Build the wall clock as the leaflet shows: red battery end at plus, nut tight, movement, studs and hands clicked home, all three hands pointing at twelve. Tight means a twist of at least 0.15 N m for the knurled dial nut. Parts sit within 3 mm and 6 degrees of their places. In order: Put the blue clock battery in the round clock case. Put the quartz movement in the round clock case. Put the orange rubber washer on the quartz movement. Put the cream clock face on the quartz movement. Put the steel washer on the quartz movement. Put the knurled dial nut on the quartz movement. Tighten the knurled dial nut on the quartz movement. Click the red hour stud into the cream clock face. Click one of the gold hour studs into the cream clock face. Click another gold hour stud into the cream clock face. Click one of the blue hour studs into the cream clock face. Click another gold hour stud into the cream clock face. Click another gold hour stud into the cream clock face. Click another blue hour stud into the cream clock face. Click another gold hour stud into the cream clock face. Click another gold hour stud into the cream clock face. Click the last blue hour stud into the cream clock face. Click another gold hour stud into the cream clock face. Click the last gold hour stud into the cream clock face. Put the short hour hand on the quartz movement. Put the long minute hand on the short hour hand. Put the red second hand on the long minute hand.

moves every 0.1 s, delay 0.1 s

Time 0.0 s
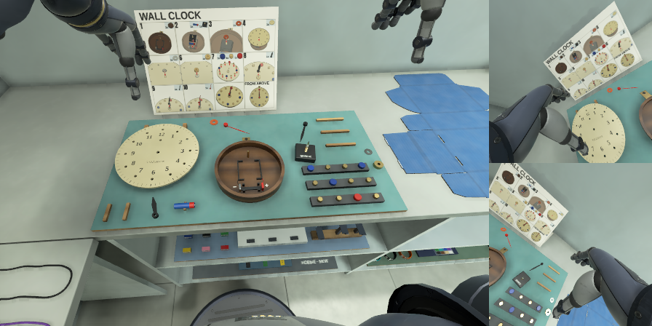C554 R564544345500600500486500599096t515488623i521606624m504606625r487607622l472604602e625539285 L449562346500600500514500401096t515512623i521394624m504394625r487393622l472396602e386542285

hold
Lm500502500
Li498500500m500519499r500511501l500502501
Li496500500m500544485r500542494l502524507
Li495500500m501554462r502563467l506554496
Lm502540457r503549448l507560468
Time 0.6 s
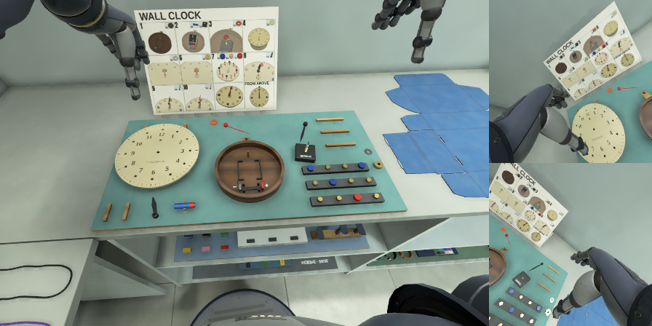C554 R564544345500600500486500599096t515488623i521606624m504606625r487607622l472604602e625539285 L449562346500600500514500401091t515512623i519394624m504418622r487411622l472403606e386542285

Li498500500m502516470l504537455
Lm501504488r501503481l501510466
Lm500501494l500500487
Lt500499500i500501500m500500496r500500495l501499494
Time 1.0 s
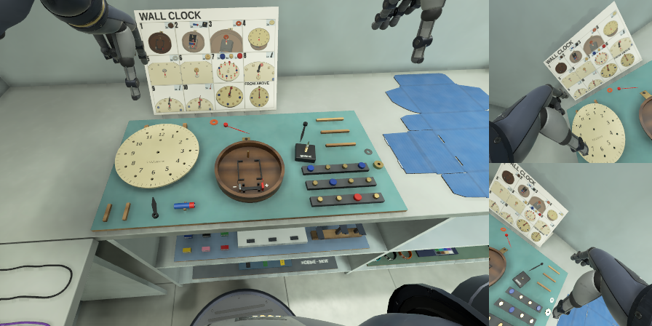C554 R564544345500600500486500599096t515488623i521606624m504606625r487607622l472604602e625539285 L449562346500600500514500401072t515512623i515395624m506456578r490460571l478462564e386542285

L502507494500507500500t500491501i500509501m500500497
L505519485500517500500t500486501i500512501
L507528479500525500500t500485501i500514501
L508531476500528500500t500492501i500509501m500500499l500500499
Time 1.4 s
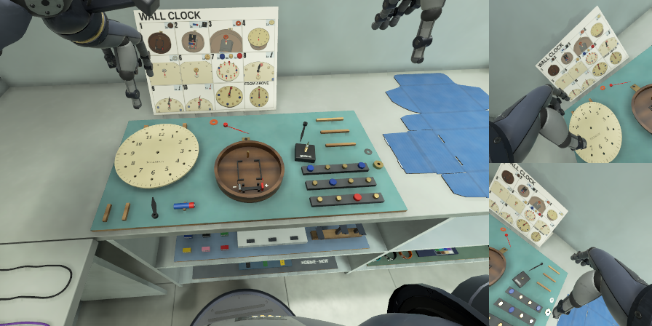C554 R564544345500600500486500599096t515488623i521606624m504606625r487607622l472604602e625539284 L451567342500600500497500400055t515501624i515406625m506456575r490460566l479461560e383545283

L509532475500529499500t501477499i501524499m500500497r500500498l500500498
L509533475500530499500t500492500i500506500m500500499r500499499l500500499
L509533475500530500500t501483498i501515498m500500498r500499498l500500498
L509532475500529500500t499510500i499488500m500500502r500500501l500500501
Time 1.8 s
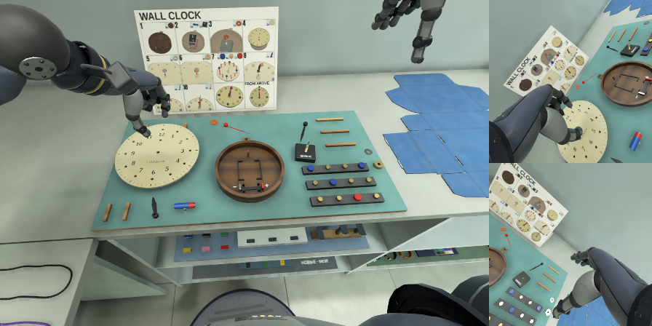C554 R564544345500600500486500599096t515488623i521606624m504606625r487607622l472604602e625539285 L455581331500600500454500411030t516484625i516422625m506456573r490460565l479461558e376555274

L509532475499529499500t499511500i499489500e492513484
L509533476499530499500
L509533476500530500500
L509532476500529500500
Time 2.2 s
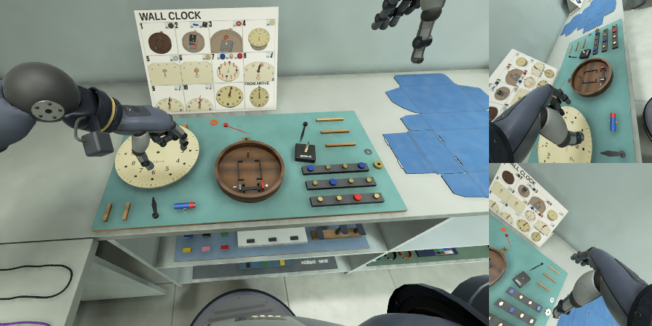C554 R564544345500600500486500599096t515488623i521606624m504606625r487607622l472604602e625539285 L459594322500600500424500435043t515492624i515413625m506457574r490460566l479461559e372561267

L509532476500529500500
L509533476500529500500
L507531479500526500500
L505528485500520499500
